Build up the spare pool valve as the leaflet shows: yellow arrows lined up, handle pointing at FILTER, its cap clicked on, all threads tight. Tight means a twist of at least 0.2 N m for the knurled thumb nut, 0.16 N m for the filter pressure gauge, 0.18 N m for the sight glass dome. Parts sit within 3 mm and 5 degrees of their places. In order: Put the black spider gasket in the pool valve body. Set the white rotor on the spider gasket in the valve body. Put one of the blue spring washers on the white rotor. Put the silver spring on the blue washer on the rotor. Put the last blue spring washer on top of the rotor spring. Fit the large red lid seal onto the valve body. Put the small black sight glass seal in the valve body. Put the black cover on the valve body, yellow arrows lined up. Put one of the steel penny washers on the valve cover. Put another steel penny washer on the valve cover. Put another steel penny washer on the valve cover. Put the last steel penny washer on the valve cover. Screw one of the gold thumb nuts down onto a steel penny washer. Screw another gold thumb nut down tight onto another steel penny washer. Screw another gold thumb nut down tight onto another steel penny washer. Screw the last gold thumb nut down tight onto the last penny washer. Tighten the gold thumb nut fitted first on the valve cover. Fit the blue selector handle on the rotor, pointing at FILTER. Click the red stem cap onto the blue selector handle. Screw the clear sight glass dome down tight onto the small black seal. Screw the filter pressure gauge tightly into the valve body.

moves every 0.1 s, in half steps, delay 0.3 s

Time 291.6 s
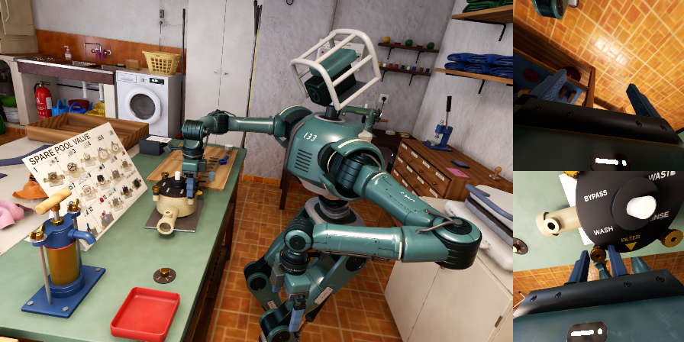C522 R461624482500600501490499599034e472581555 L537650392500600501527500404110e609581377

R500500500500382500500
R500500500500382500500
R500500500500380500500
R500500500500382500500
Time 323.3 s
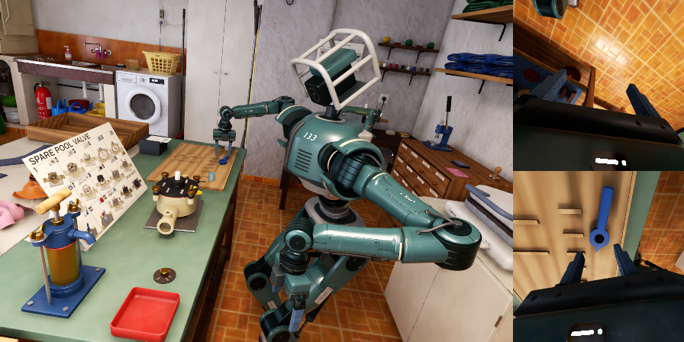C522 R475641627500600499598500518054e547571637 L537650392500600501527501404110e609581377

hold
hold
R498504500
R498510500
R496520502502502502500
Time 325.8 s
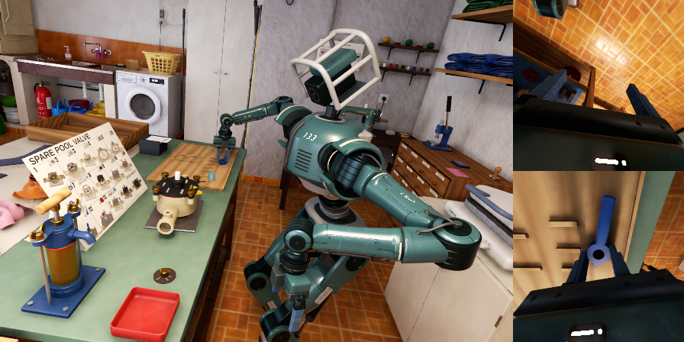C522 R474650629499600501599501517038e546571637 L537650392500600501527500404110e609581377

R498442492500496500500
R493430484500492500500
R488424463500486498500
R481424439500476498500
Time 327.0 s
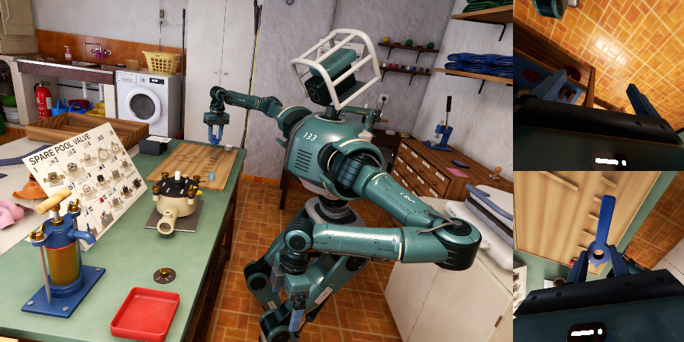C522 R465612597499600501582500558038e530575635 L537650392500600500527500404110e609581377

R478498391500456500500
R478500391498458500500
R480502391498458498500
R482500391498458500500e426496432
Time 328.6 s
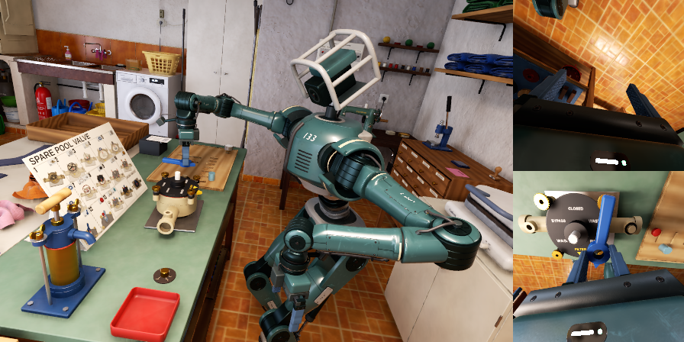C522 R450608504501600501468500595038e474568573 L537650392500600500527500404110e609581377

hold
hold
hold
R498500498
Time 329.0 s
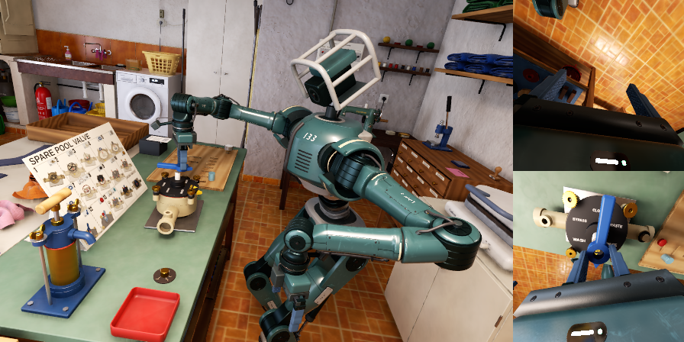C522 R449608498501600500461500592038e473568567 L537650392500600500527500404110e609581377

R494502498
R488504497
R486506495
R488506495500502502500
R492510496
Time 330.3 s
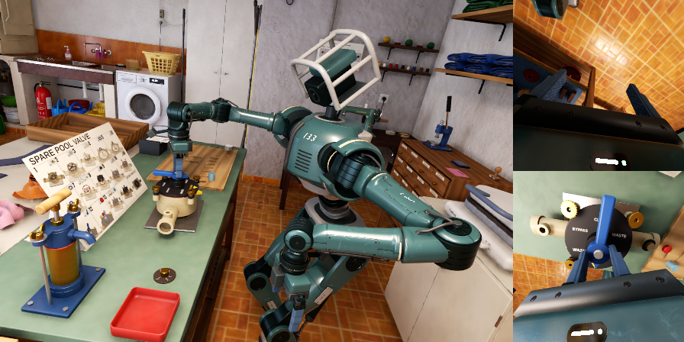C522 R446615496500600500462500592038e472572566 L537650392500600501527500404110e609581377

hold
R500502500500500500513
hold
hold
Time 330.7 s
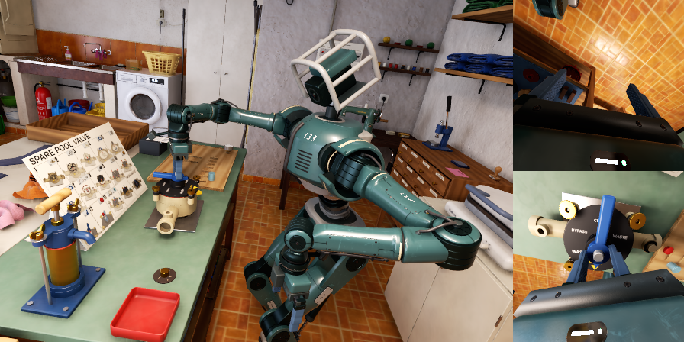C522 R446616496500600500462500592038e472572566 L537650392500600501527500404110e609581377

R500500500
R500496500
R500492500
R500480500
R500468500
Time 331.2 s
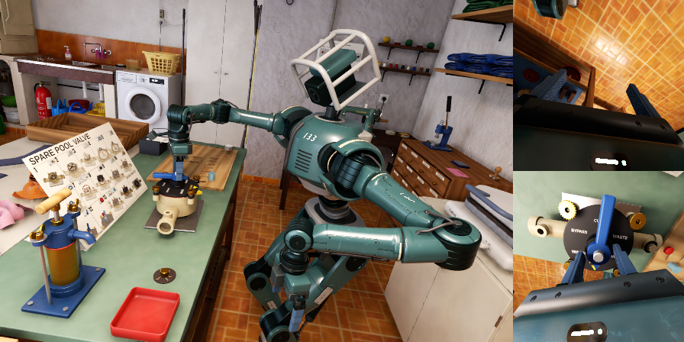C522 R446617496500600500462500592051e472572566 L537650392500600501527500404110e609581377

R501466510500496500500
R501474524500490500500
R505486550500482500497
R508494576500472500500
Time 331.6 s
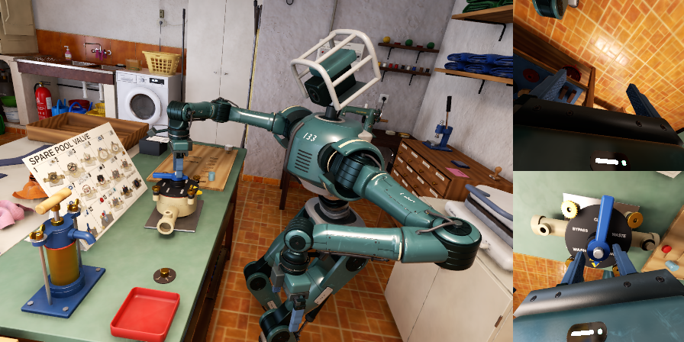C522 R446612497500600500461500592051e473570566 L537650392500600501527500404110e609581377

R509502596500464498500
R510510608500460498500
R510524612500458500496
R510540616500458500500
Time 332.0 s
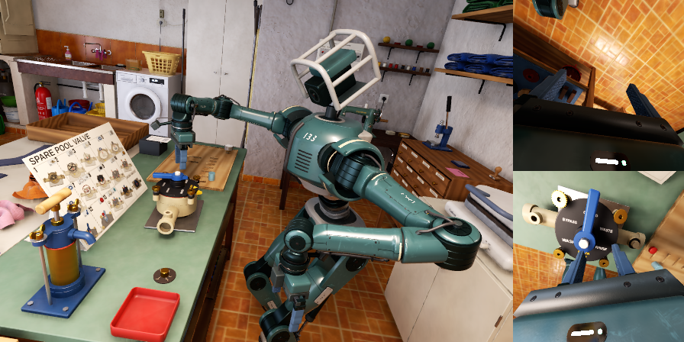C522 R447609506500600500450500587048e474570575 L537650392500600501527501404110e609581377

R510556616502458500500
R510566614502458500500
R510570610500458500496
R509572602500460500500
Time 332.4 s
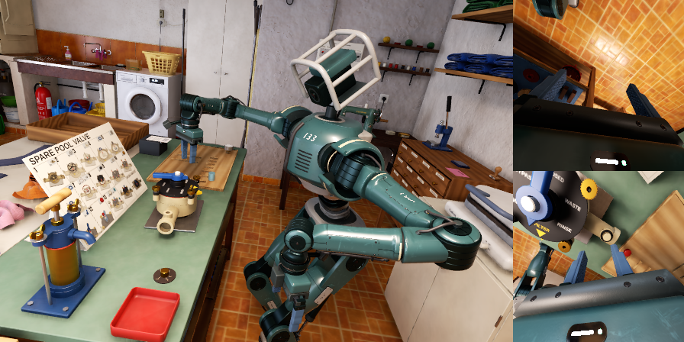C522 R449614529500600500427500568044e481574596 L537650392500600501527501404110e609581377

R508570584500468500500
R505570558500478500500
R504564534500488500500
R501552514e508502508
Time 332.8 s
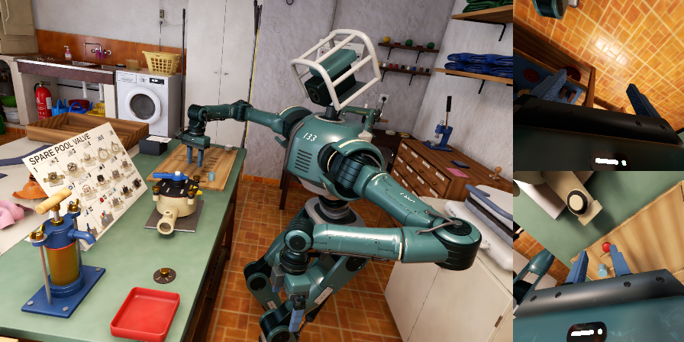C522 R451628553499600500410499543040e494580614 L537650392500600501527501404110e609581377

R500536504500498500500e502502502
R500520500
R500510500
hold
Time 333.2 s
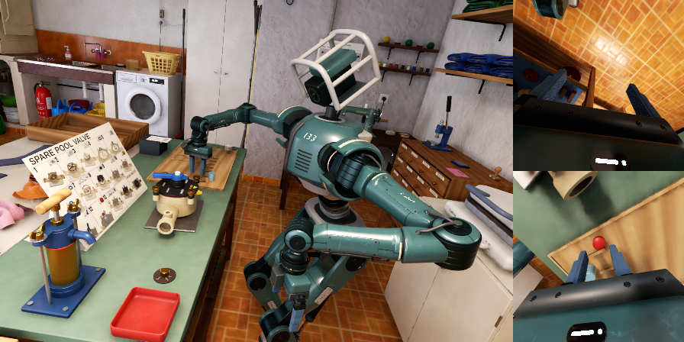C522 R452642561499600500406500533040e500582619 L537650392500600501527501404110e609581377

R500500500
hold
hold
R500504500
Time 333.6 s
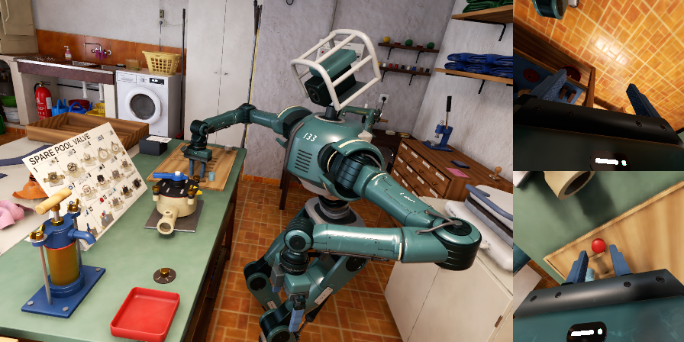C522 R452645561499600500405499532040e500583619 L537650392500600501527500404110e609581377

R500508498
R498518498
R498524498
R500526498
R500524500
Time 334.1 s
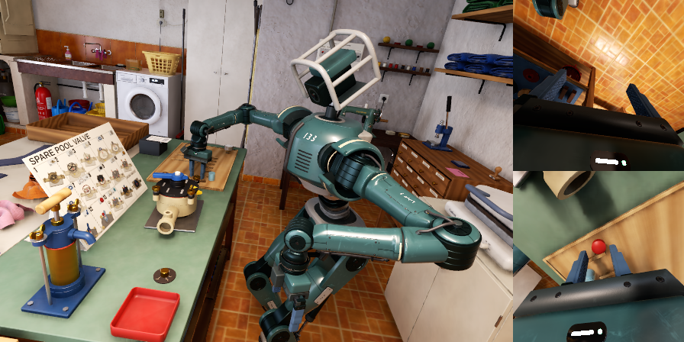C522 R452646561499600500405499533040e500583619 L537650392500600501527500404110e609581377

R500518500
R500510500
hold
hold
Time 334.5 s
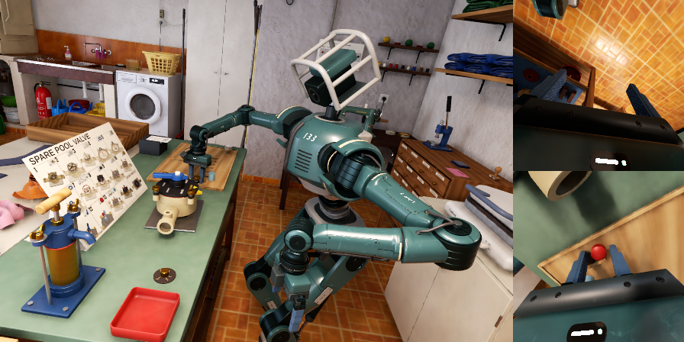C522 R452651561499600500405500533040e499584618 L537650392500600501527500404110e609581377

R500500500500502500475
hold
hold
hold
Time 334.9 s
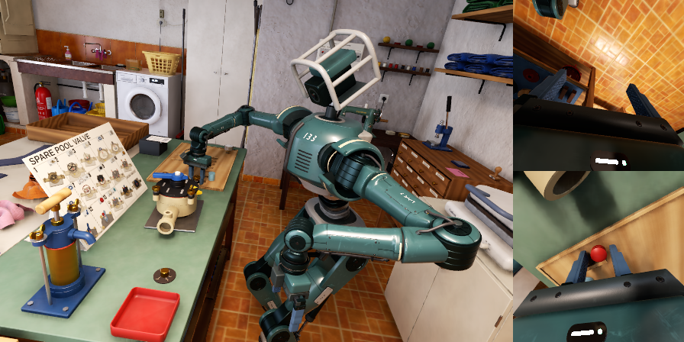C522 R452652561499600500406499533039e499585618 L537650392500600501527500404110e609581377

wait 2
R500496500
R500490500
R500474500
R500458500
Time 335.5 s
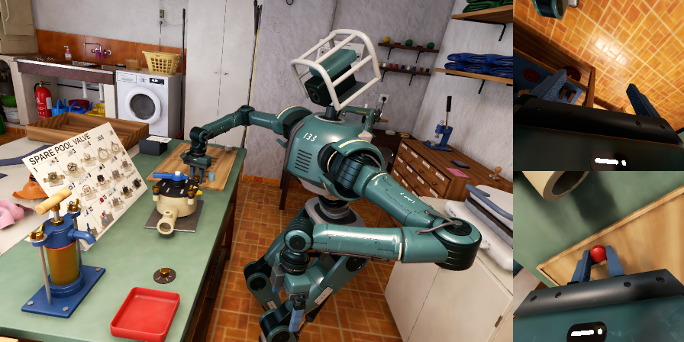C522 R452652561499600500406500533027e499585618 L537650392500600501527500404110e609581377

R500442496
R497430488
R496424468
R495422446
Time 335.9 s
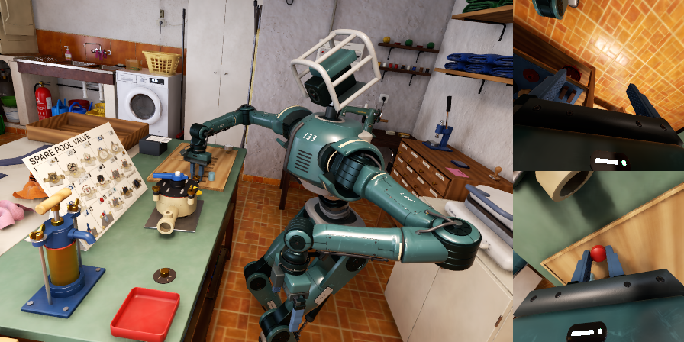C522 R452645561499600500406499533027e500583619 L537650392500600501527500404110e609581377

R494420420e445474445
R493420400
R492422390
R492426388
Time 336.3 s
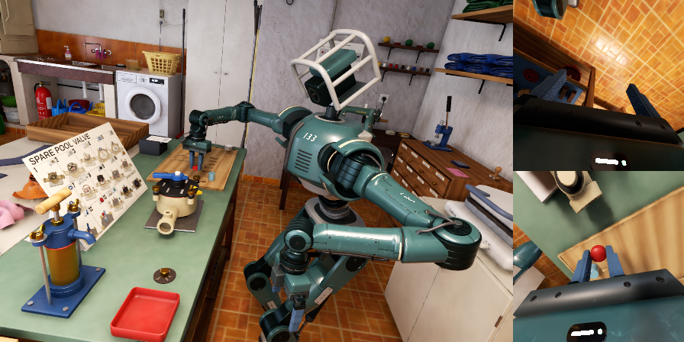C522 R451631555499600500406499533027e496580616 L537650392500600500527500404110e609581377

R490438388
R492452386500498500500
R492472388
R492486392500500500500
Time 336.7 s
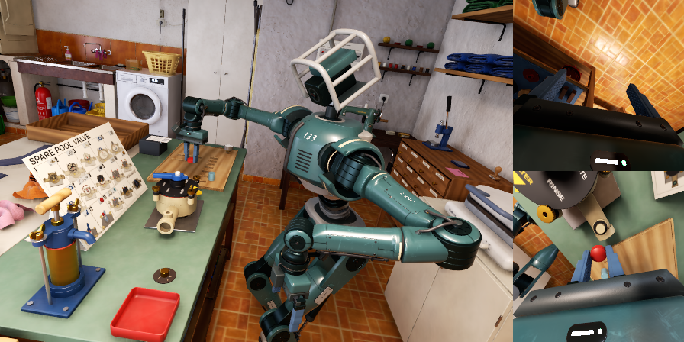C522 R450615533500600500406500533027e483574599 L537650392500600500527500404110e609581377

R493496408
R494500428
R496500456
R497500478
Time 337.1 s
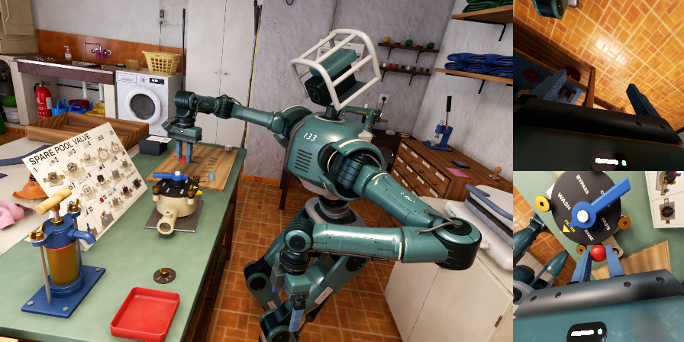C522 R448608509501600500406500533027e474570577 L537650392500600500527500404110e609581377

hold
hold
hold
R500500500
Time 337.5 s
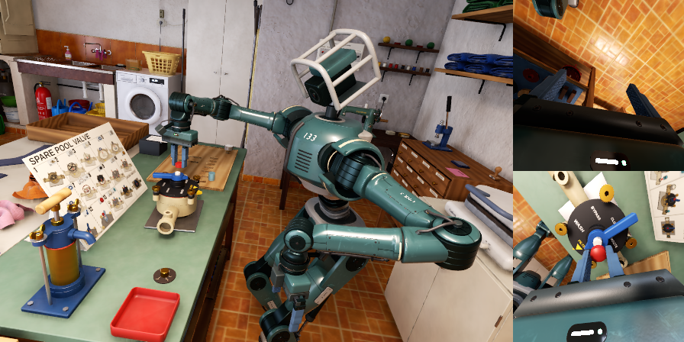C522 R447607498500600500406500533027e473569567 L537650392500600500527500404110e609581377

hold
R500502498
R500506498
R498510496
R498514494
R498516494
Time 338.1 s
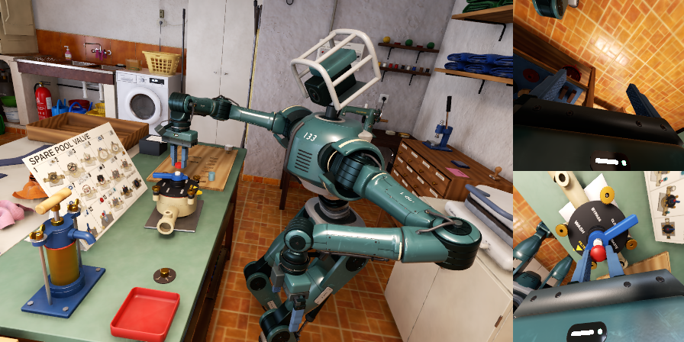C522 R447608498500600500406500533027e473569567 L537650392500600501527500404110e609581377

R498516496
R498516498
R500518498
R500516500
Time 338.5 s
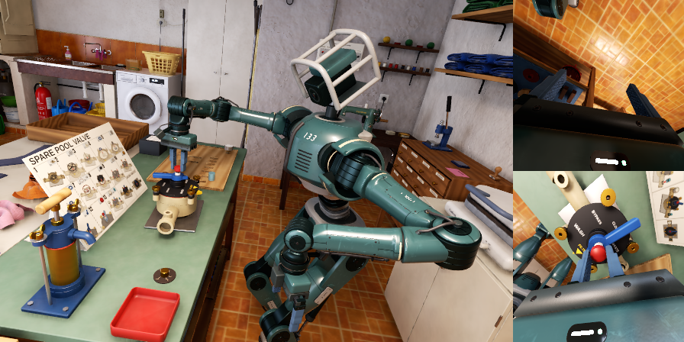C522 R446611497500600500406500533027e472571566 L537650392500600501527500404110e609581377

R500512500
hold
R500504500
hold
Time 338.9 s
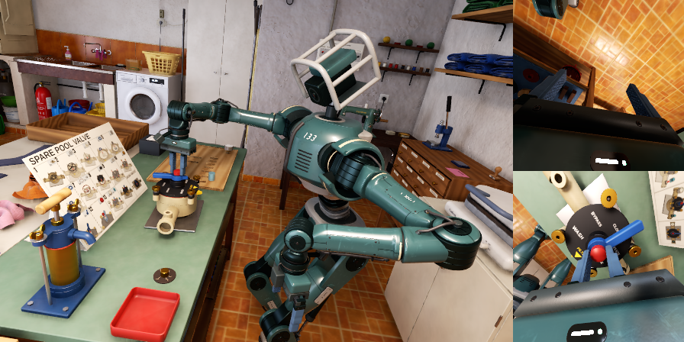C522 R446614497500600500406500533027e472572566 L537650392500600501527501404110e609581377

hold
R500508500
R500512500
R500516500
R500518500
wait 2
R500514502
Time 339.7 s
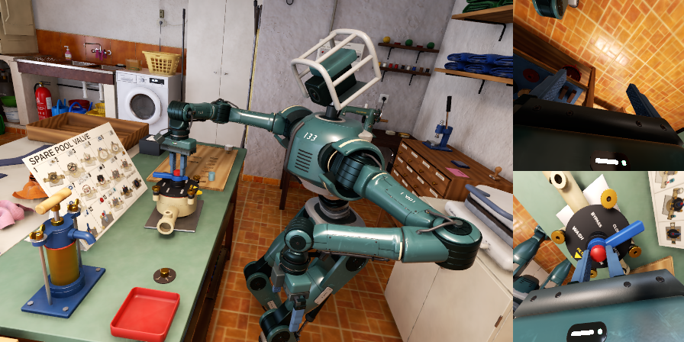C522 R446614497500600500406500533027e472572566 L537650392500600500527501404110e609581377

R500512502
R500506502
R500498502
R500496500
R500494500
hold
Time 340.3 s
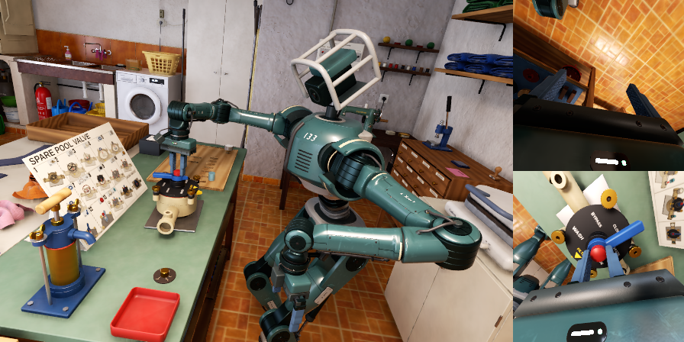C522 R446614497500600500406500533027e472573566 L537650392500600501527500404110e609581377

R500494500
hold
hold
R502494500500500500510
hold
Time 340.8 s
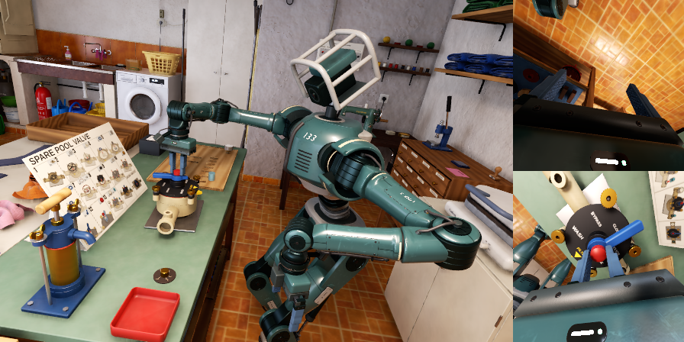C522 R446614497500600500406500533027e472572566 L537650392500600501527500404110e609581377

hold
hold
R500500500
R500494500
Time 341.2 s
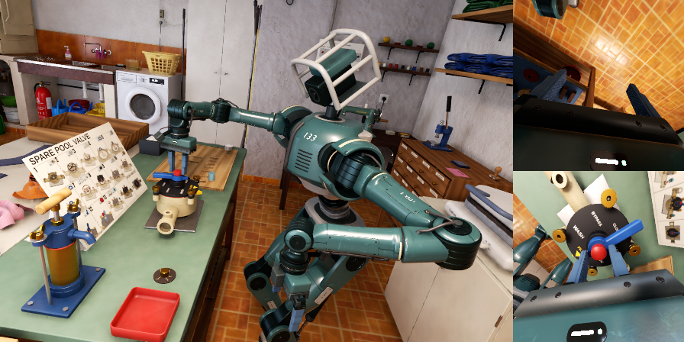C522 R446613497500600500406500533037e472572566 L537650392500600501527500404110e609581377

R500484500
R500474500
R500474500
R498484500
R500494508
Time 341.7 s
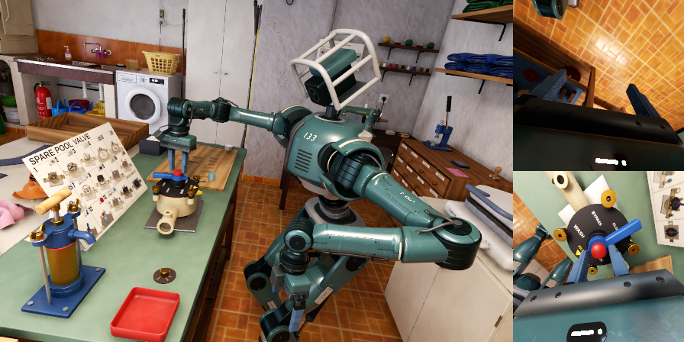C522 R446611497501600500406500533037e472571565 L537650392500600501527500404110e609581377

R505500520
R512500541e504494542
R517500567
R523500589
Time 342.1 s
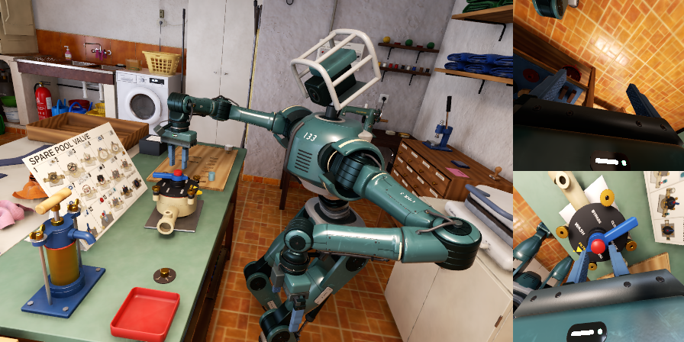C522 R446608498500600500406500533037e472569565 L537650392500600501527501404110e609581377

R527500603
R530502609500500500503
R530504611
R530514611
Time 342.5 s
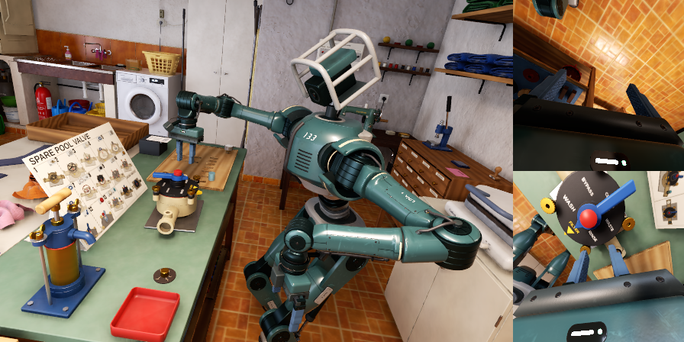C522 R450608513500600500406500533037e475569579 L537650392500600501527501404110e609581377

R530528611
R530544611
R530558611
R530568609
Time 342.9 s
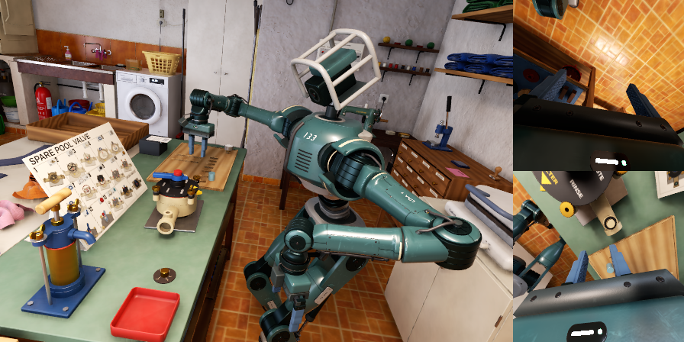C522 R457610536499600500406499533040e484572601 L537650392500600501527501404110e609581377

R530570607
R525570595
R520570575
R513564551
